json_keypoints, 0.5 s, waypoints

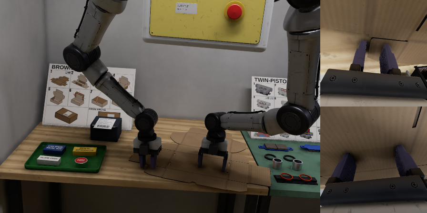R 282 -71 17, -14 1 -99, -11 -99 0, 80. L 222 167 22, -1 -9 -100, -10 -99 9, 30. Base. Camera -938 -28 664, 93 13 -33, 16 -99 6
{"right": {"points": [299.1, -72.6, 135.9, 287.7, -21.1, 17.1, 277.1, -120.6, 17.2]}, "left": {"points": [224.1, 177.1, 141.8, 219.8, 141.8, 24.5, 225.0, 191.3, 20.0]}, "base": [0.0, 0.0, 0.000]}

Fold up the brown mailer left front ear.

{"right": {"points": [300.6, -70.9, 127.1, 288.0, -19.3, 8.4, 278.2, -118.8, 8.3]}, "left": {"points": [220.3, 162.0, 137.4, 216.2, 127.5, 20.0, 221.3, 175.7, 15.7]}, "base": [0.0, -0.1, 0.000]}
